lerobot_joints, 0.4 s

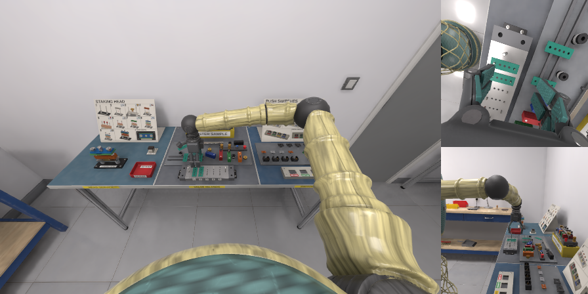R joints 96 26 76 102 -88 -78 -6, 712 23 91, 1 0 -100, 99 -16 1, 82. Torso joints 693. Head -10 42. Camera 132 -15 691, 73 -12 -67, -17 -99 0
{"j1.pos": 95.7, "j2.pos": 26.3, "j3.pos": 75.9, "j4.pos": 101.8, "j5.pos": -87.8, "j6.pos": -77.5, "j7.pos": -6.0, "grip.pos": 73, "t1.pos": 693.3, "pan.pos": -9.7, "tilt.pos": 42.0}

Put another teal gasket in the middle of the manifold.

{"j1.pos": 93.7, "j2.pos": 17.1, "j3.pos": 76.3, "j4.pos": 85.1, "j5.pos": -85.8, "j6.pos": -77.5, "j7.pos": -13.5, "grip.pos": 73, "t1.pos": 690.2, "pan.pos": -9.7, "tilt.pos": 42.0}
